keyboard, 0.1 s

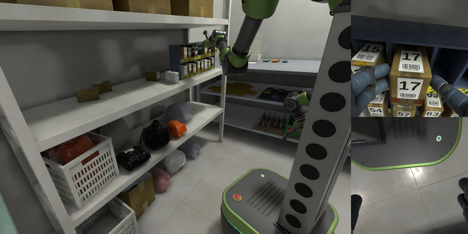R 660 589 842, 0 100 0, -60 0 80, 126, tips 0 -75 146, 12 74 147, -12 74 147. L 141 92 1369, -74 34 58, 62 -1 79, 53, tips 0 35 145, 12 -34 146, -12 -34 147. Base. Camera 1114, -2 41 91, 100 6 0

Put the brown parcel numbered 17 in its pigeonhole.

L> d7 s5
